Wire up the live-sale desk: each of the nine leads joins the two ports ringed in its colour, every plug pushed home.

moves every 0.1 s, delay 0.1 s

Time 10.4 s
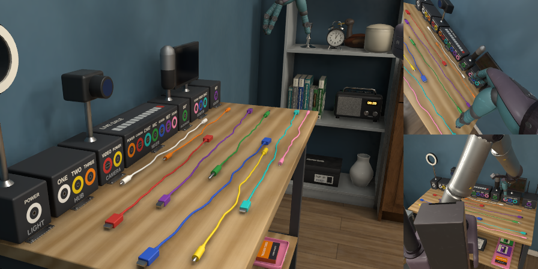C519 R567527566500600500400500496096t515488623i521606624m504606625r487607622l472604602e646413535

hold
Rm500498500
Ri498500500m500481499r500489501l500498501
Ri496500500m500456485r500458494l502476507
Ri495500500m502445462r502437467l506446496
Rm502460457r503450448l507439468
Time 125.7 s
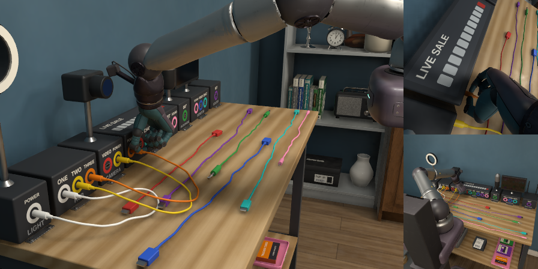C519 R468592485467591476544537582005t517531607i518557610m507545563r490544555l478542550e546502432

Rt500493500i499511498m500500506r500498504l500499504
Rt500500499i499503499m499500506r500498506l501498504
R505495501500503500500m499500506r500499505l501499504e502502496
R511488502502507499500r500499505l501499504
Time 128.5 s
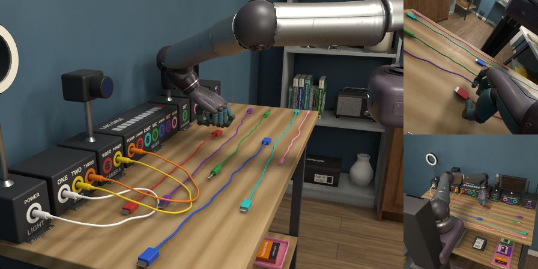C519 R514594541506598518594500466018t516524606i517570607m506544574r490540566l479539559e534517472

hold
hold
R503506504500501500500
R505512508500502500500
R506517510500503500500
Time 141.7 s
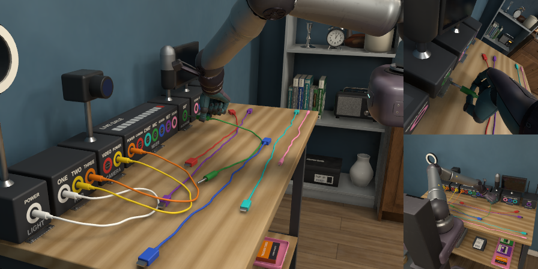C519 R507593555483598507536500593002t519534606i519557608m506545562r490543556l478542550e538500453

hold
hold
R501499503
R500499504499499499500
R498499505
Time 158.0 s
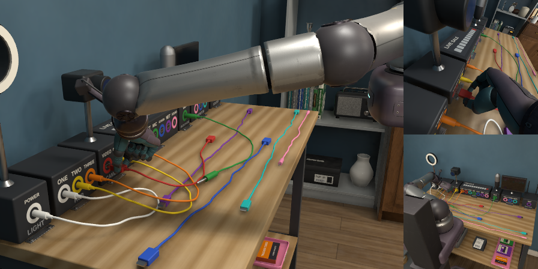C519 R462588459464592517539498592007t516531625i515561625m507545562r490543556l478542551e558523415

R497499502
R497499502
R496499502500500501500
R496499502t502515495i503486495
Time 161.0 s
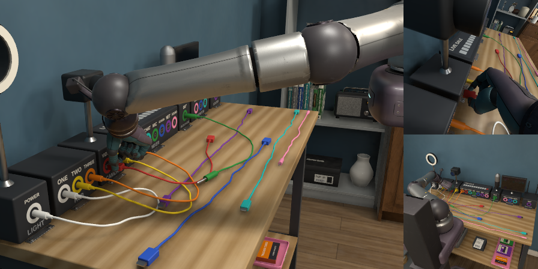C519 R458588461464592517540498592002t506537622i515564626m507545562r490543556l478542551e553523420

R503499499t500498500i500502500
R504499499t500496500i500504500
R508500500499499500500t503492500i500504499m500500502r500499502l500499501e508503492
R513502500499498500500t506491501m500498507r501497503l501498505e512502487
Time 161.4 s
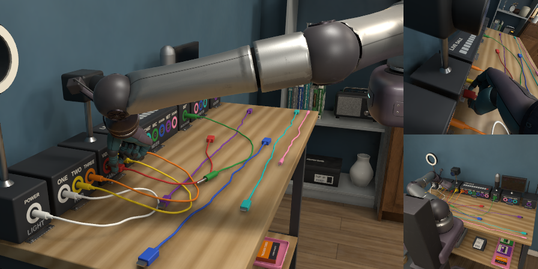C519 R458588460464592517539499592007t506534622i515568626m507545562r490543556l478542551e554523419

R517503499499497500500t507494502i500500499m500499509r500498506l500499503
R518503499499497500500t505497502i500498500m500499507r500499504l501499505
R514502500t503499501m500500502r500500503l501499504
Rt502500500m500500502r500500502
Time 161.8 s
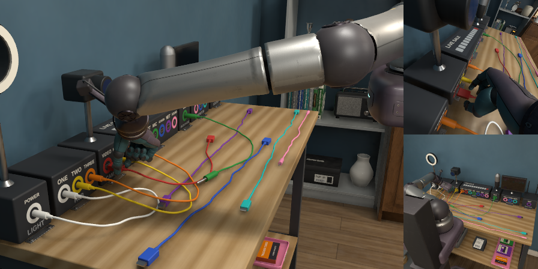C519 R462589460464592515537500593015t512526624i515569625m507543571r490540561l478540555e559523414

Rm500500502r500500502l500499502
Rt501500500r500500502l500500502
Rm499501502r500500502
Rr500500502
R502499500t500504500i500495500
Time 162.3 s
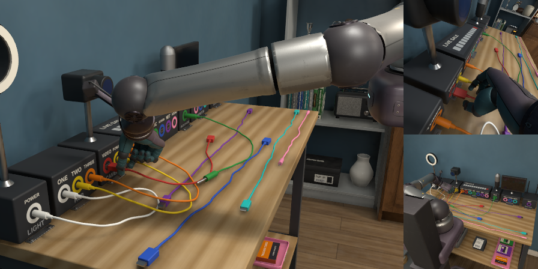C519 R464590460464592514536500593015t514526624i515568625m506543573r490540565l479539560e560523412

R502500499
R502500498t500504500i500494500
Rt501504500i501494500
Ri501494500
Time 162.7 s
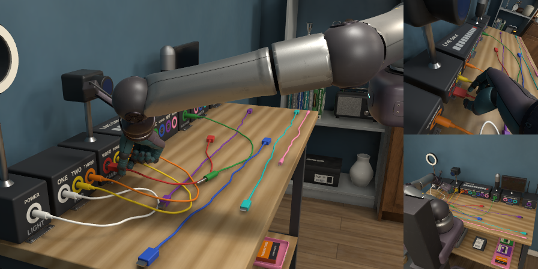C519 R464590460464592514536500593008t515530624i515563626m506544574r490540566l479539560e561523412

Rt500504500i501494500
Rt500504500i501494500
R500499501t500504500i501494500
Rt500504500i500494499
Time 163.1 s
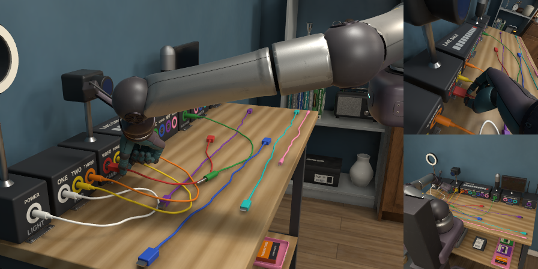C519 R464590459464592514536500593001t515534624i516556626m506544574r490540566l479539560e561523412

R498497500t500505500i500495499
R498496500t501505499i501493498
R497495500t502515494i503482493m500500498r500501498l500500498
R496496500t504526488i506470486m500500497r500500497l501500497
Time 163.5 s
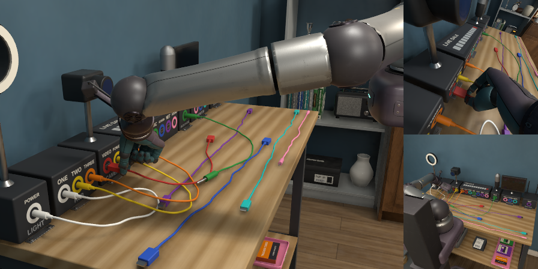C519 R464590459464592514537500593000t514537625i516555626m506544574r490540566l479539560e560523412

R494497501501499500500t505529486i507467483r500500497
R492498502502499500500m501500497r500500497l501501497
R489498503503499500500m501500497r500500497
R487498503503499500500m500500497r500500497l500500498
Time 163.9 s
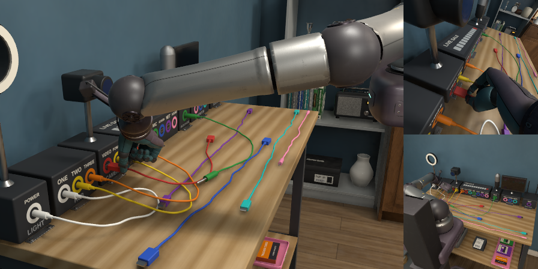C519 R464589459465592515537498593000t514539623i516554626m506544570r490540562l479540556e559523413

R486498503503499500500t505527488m500500497r500500497l500500498
R486498503503499500500
R485498504m500500497r500501497l500501498
R484499504
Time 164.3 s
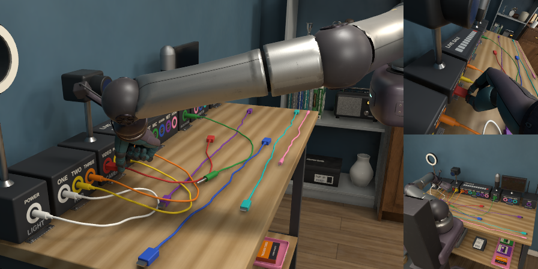C519 R462589459467592518537495593000t513540623i516555627m507544567r490540559l479540554e557524416

Ri507465482m500500497l500501498
R484499505497498503500
R485499505492498505500m500501498r499501499
R485498506491498506500
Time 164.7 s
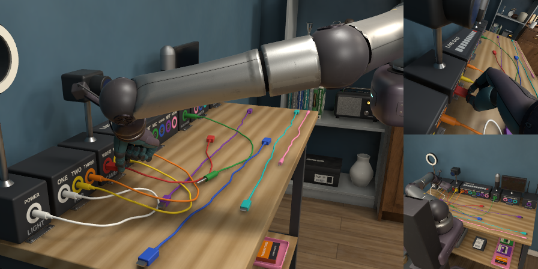C519 R462589459467593518538496592000t513541623i516556627m506544564r490541557l478541551e556525417

R485498506495497505500
R489498505500497503500r500502499
R495499503503497502500
R499500503
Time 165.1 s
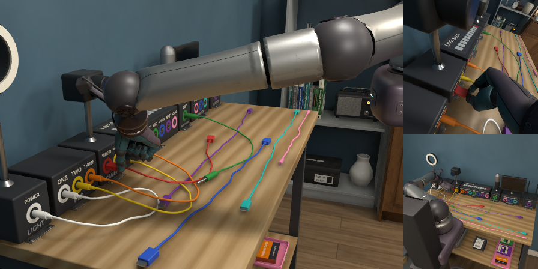C519 R462589459465593512538502593000t513541623i516556627m506545563r490543556l478541551e556522416

hold
hold
R497500503501499501500
hold
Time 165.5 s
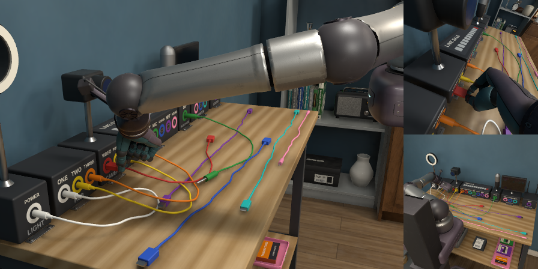C519 R462589459464592514537501593000t514539624i516554626m506545563r490543556l478541551e558522414

hold
R498499502i507467483
R501498501500500501500t504518492i505477489m500499502r500499502l500500501
R506492500500504501500t502500498i501498497m500499506r500498506l501498505
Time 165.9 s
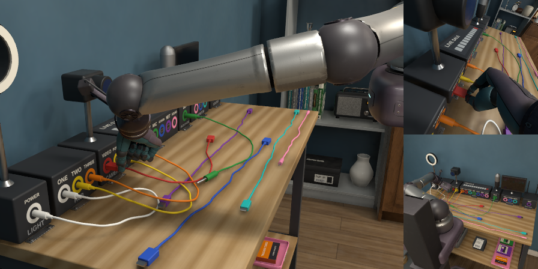C519 R463589459464592514537500593000t514539624i516554626m506545563r490543556l478541551e558522414

R513485501500509501500t501487500i499514499m500497509r500499506e505496495
R526479512501518501500t501486501i499516500m500500504r500498508l501498506e504493495
R539479527501525501500t500487501i499515500m500499504r500499505e504492495
R544486546501531501500t500494500i499506500m500500502r500499503l500500502e498494502
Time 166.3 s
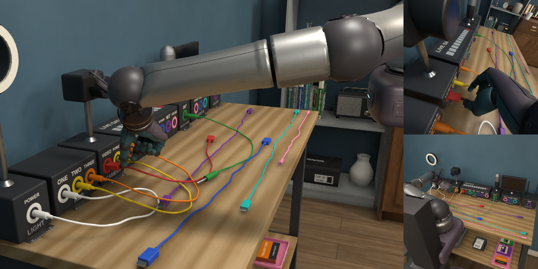C519 R467585461465592519549500587013t515527624i516567625m506543570r490540564l479539558e560521412

R546493560501535501500t500499500i500501500m500500502r500500501l500500501e491497510
R545498569501537501500m500501502e482501519
R545500572501538501500i500499500
R545500573502538501500
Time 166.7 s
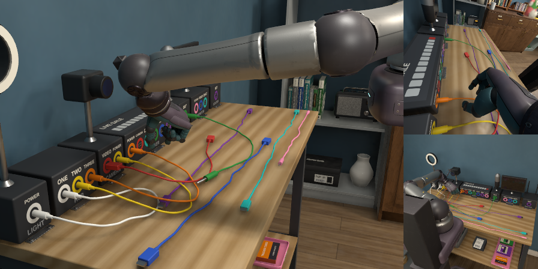C519 R483582481474591532579500562018t515524624i515570625m507543573r490540566l479539559e558519414

R545500573502538501500
R545501573502538500500e469504543
R543502572502538500500e470506548
R539505565502534500500e473507548
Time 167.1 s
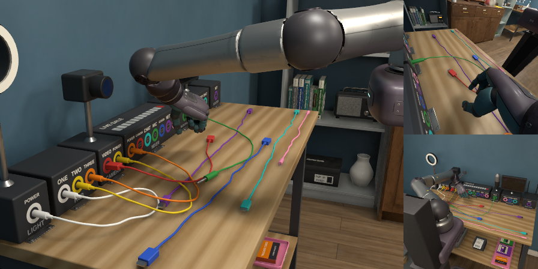C519 R498583506490590542598500522018t515524624i515570625m507543574r490540566l479539559e549519425

R533507555501529500500e478507545
R524512538501522500500e483508538
R515515524501516500500
R508512512
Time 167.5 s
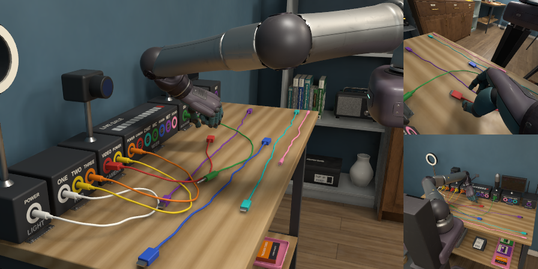C519 R508585523505589545599500490018t515524624i515570625m507543574r490540566l479539559e541521440

R504507505500504500500
hold
hold
hold
R501504505
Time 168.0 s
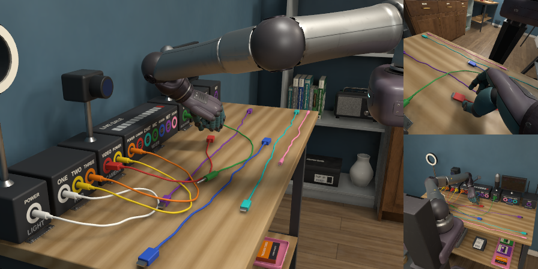C519 R510588525507589545599500484018t515524624i515570625m507543574r490540566l479539559e539523445

R501509508500501500500
R502515511
R502517510
R502517508
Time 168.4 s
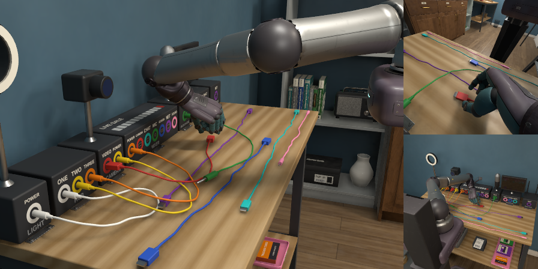C519 R510591528508589545599500483018t515524624i515570625m507543574r490540566l479539559e539524447

R502515505
R501511502
R501508501
R501505500
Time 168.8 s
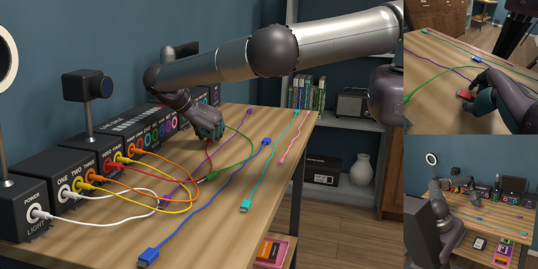C519 R510596529508589545599500483018t515524624i515570625m507543574r490540566l479539559e538527449

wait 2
Rt499500500
hold
Rt498500500
Rt499504500i500496500
R502501501
Ri500495500
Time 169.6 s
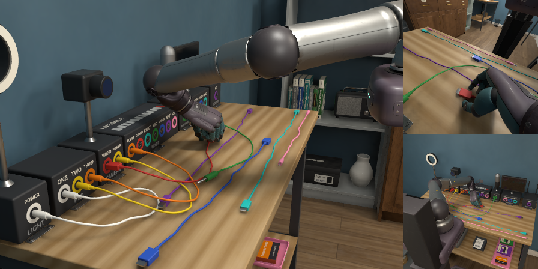C519 R510597529508589545599500483017t516524624i515569625m507543574r490540566l479539559e538527449

R502501501t499505500i500495500
Rt499505500i500495500
Rt499505500i500495500
Rt498506500i500495500
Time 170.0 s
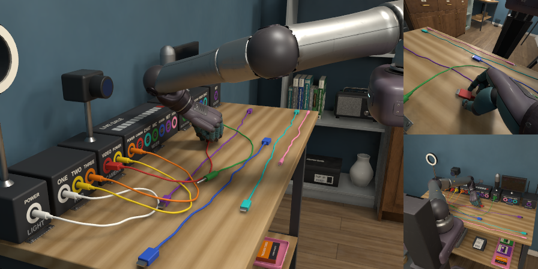C519 R510597529507589545599500483011t516528625i515563626m507543574r490540566l479539559e538527449

Rt499506499i501495500
Rt499508498i501494498
Rt500517494i503484494m500500498r500500498l500501498
Rt501526490i504476489m500500497r500500497l501500497
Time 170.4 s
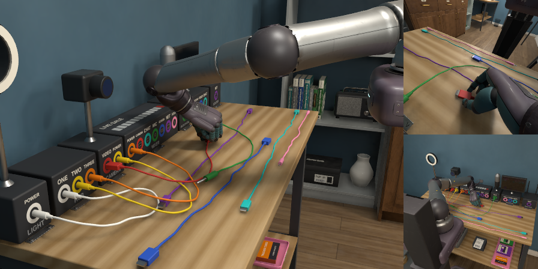C519 R510597529507589545599500483008t516529625i516561626m507543574r490540566l479539559e538527449

Rt501528489i504475489m500500497r500500497l501501497
Rt501528489i503474488m500500497r500500497l501501498
Rm500500497r500500497l501500498
R502500500t502527490m500500497r500500497l500500498
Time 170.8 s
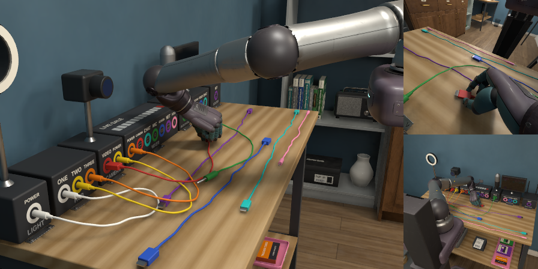C519 R510597529507589545599500483006t516531624i518560626m507544570r490540562l479540556e538527449

Rm500500497r500500497l500500498
hold
Rt503527489m500500497r500501497l500501498
R502498500
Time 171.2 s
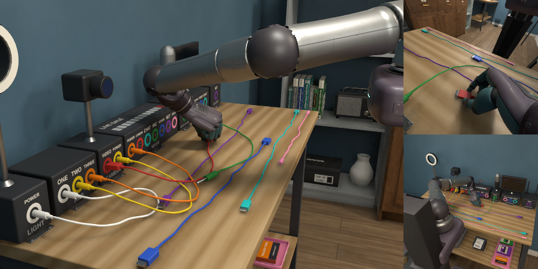C519 R510597529508589545599500483006t516531624i517560625m507544566r490540559l479540553e538527449

R501496500
R501493501t503524491i503477490m500501498r499501499l500501499
R501490501t502516495i501485494l500501499
R501485501t501513496i502488496r500501499
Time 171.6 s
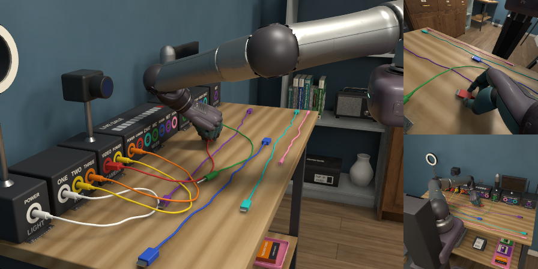C519 R510596529508589545599500483006t517531624i515560625m507544564r490541557l478541551e538527449

R501478500r500502499e500492496
R501468500500498500500e501488492
R502456500500493500500e504482483
R502447498500487500500
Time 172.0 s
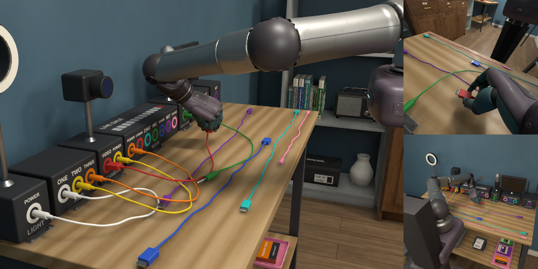C519 R510588529507589545599500484007t517531624i515561625m507545563r490543556l478542551e538524448

R501442493500483500500
R498456481500481500500
R494483465500481500500t500512497
R489507450500481500500t501515496i503484495
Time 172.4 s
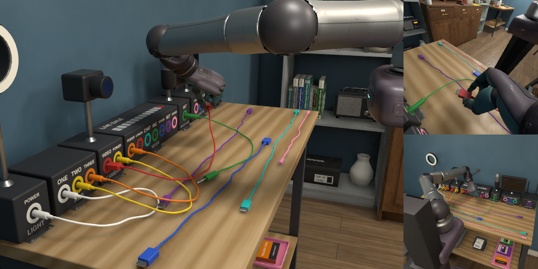C519 R509571525498589545600500504007t517531624i515561625m507545563r490543556l478542551e542515438

R486518442501481500500t500513497i502487496
R483515439501480500500e530511457
R480507438500480500500e529510462
R477498439500480500500
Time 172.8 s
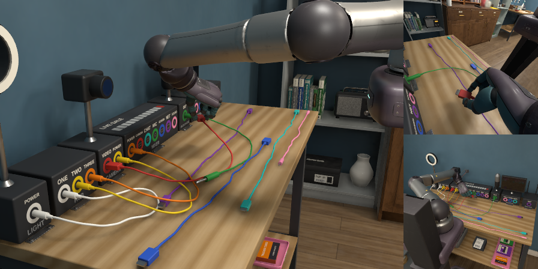C519 R503576506488589544597500526007t517530625i515560626m507545563r490543556l478542551e551515423

R475491440500481500500
R474487441500481500500
R474486443499483500500
R473488443499486500500
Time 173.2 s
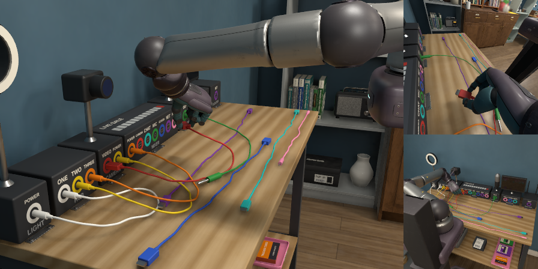C519 R494573486479589541588500547007t517530625i515560626m507545563r490543556l478542551e559515412

R471490443e502500498
R471494447
R474497454t501514496i502486495
R481502473500496501500t501517495i503483494
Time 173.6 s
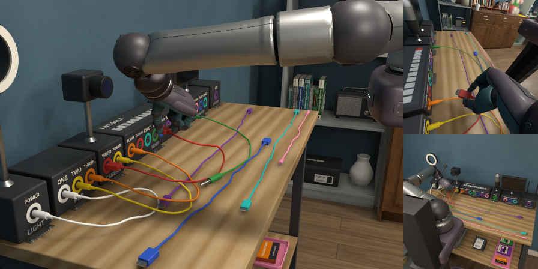C519 R484571467475589538583500555007t517531625i515560626m507545563r490543556l478542551e561514411

R492508498500489501500t502520493i504480492
R501517524499481501500t501518494i503483493
R506524543499473500500t501513496i501487495
R507528553500467500500t501515495i501484494e522510481
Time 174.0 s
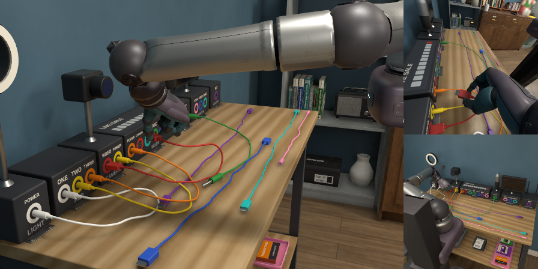C519 R481574466470589534575501566007t517531625i516560625m507545563r490543556l478542551e561516411

R505529557501465500500t502518494i503482493e517510486
R502526552501468500500t502521493i504480492e509507493
R497521544501475501500t502523492i504477491
R493516534501484501500t502526490i504475489
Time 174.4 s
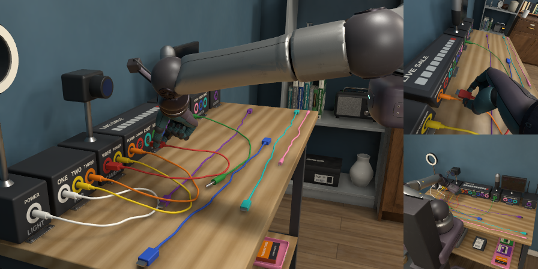C519 R481584483460589520546500589007t517531624i517560625m507545563r490543556l478542551e567518406

R490512526t503527490i503473488
R492509518500497500500
R495504510t503520493i502480492
Rt501513496i502488496m500501499
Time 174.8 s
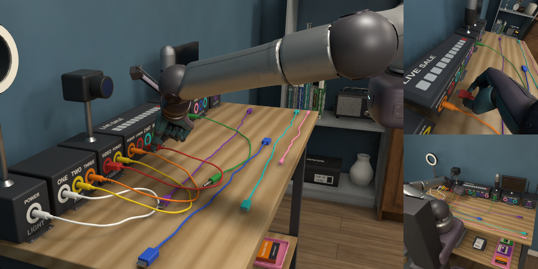C519 R478588491458589516536500593006t517531625i516559625m507545563r490543556l478542551e563519409

hold
hold
R500500500503502507500
R500500500506503512500
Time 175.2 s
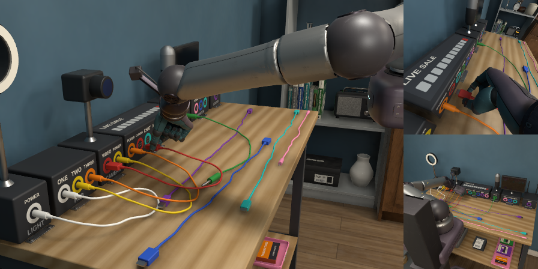C519 R477588492458589516536500593008t517530625i516560625m507546562r490543556l478542551e562519410

R499500500506503513500
R498498501505502509500
R497499502
R497499502
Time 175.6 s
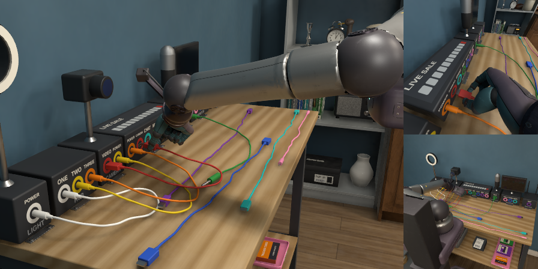C519 R476588492448582523539499592008t517531625i516560625m507546562r490543556l478542551e566525407

R497499502
R497499502
R497499502
R497499502
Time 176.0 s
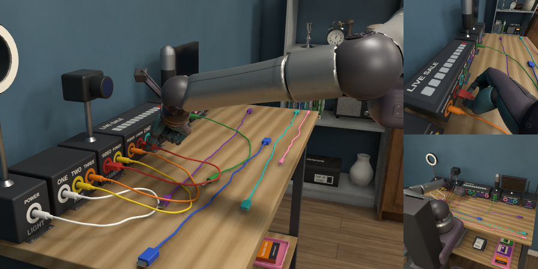C519 R475588492447581524539499592008t517531625i516560625m507546562r490543556l478542551e566527408

R497499502
R496499502t501514496i502485495m500500501
Rt502516495i503483494
Rt504519494i504480492
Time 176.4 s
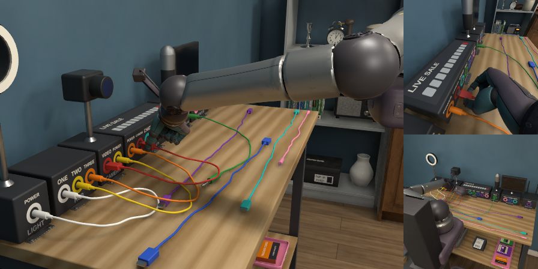C519 R474588493447582524540499592007t514531624i515561626m507546562r490543556l478542551e565527408

Rt505521493i504477491
R498499501t506524491i504475489
Rt506527490i505473488
hold
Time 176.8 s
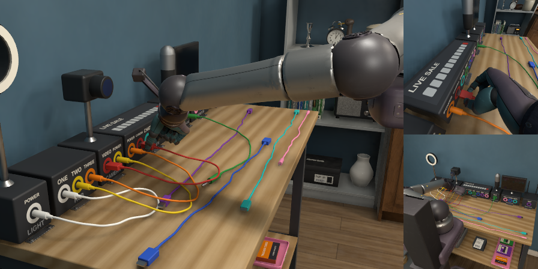C519 R474588493448582524540499592007t514531624i516560625m507546563r490543556l478542551e565527409

Rt506526490
R500499500
R503499499
R510500497
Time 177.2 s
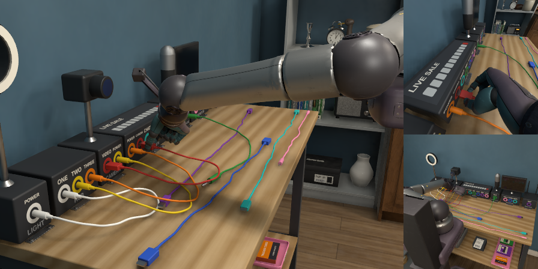C519 R474588493447582524540499592007t515531624i515560625m507546563r490543556l478542551e565527409

R516500495
R515499495t503523492i504477490
R510498497t501515495i503484494m500500499
Rt501512497i500487495
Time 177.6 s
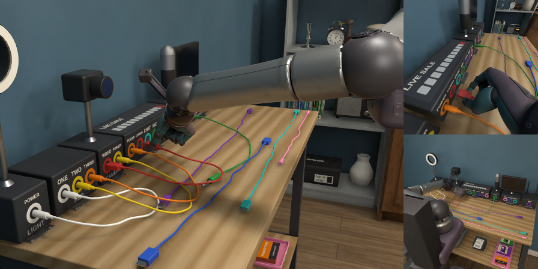C519 R478588491447581524539499592007t518531624i521560626m507546563r490543556l478542551e567526406

Ri496486495
Ri500487495
Ri502488496m500500501
R500499501499500499500
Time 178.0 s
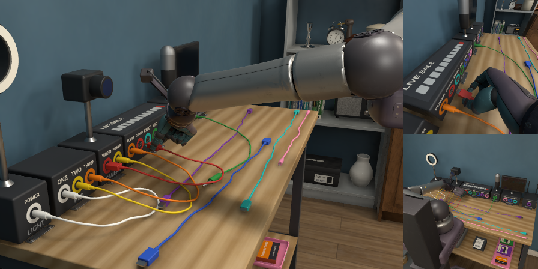C519 R478588491447581524539499592008t518530625i516560625m507546562r490543556l478542551e568526406

R498500503498499494500
R495500505497499490500
R493499506497499491500
R493499505498499494500
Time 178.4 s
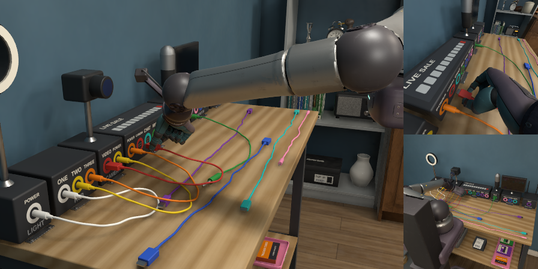C519 R477589492453586522539498592008t518530625i516560625m507545563r490543556l478542551e566524407

R494499503499499497500
R496499503
R496499502
R497499502
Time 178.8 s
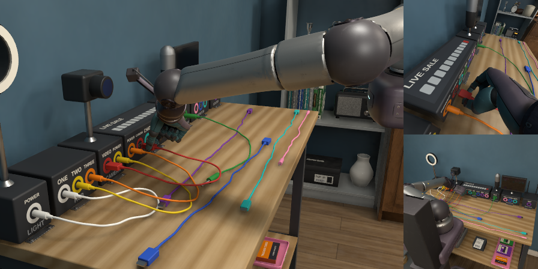C519 R475589493456588520538497593008t518530625i516560625m507545563r490543556l478542551e562522410

R497499502
R497499503
R496499503
R496499502t501516495i502485495
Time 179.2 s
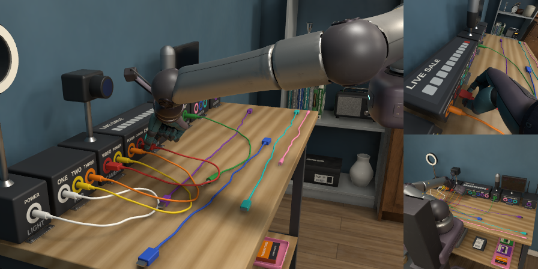C519 R474589493456588520538497593008t517530625i516560625m507545563r490543556l478542551e561522411

R496500502t502519494i503483494
Rt504522493i504480492
Rt505523491i504477490
Rt505526490i504474488
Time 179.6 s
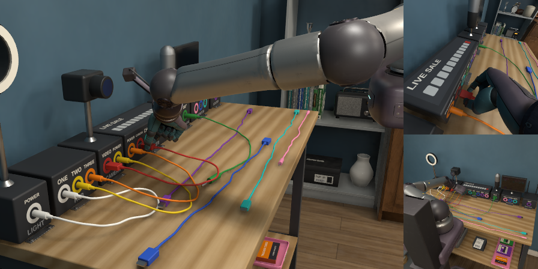C519 R473589494457588520538497593007t515531624i517560626m507546563r490543556l478542551e560522412

Rt505526490i501472487
Rt506525490
Rt508525490i502473487
hold
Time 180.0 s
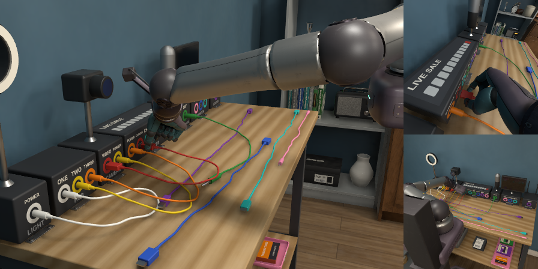C519 R473589494456588520538497593006t513532624i517560626m507546563r490543556l478542551e560522412

R501499500
R504499499t509527490i505474489
R510499497e508502493
R517500495e512500489
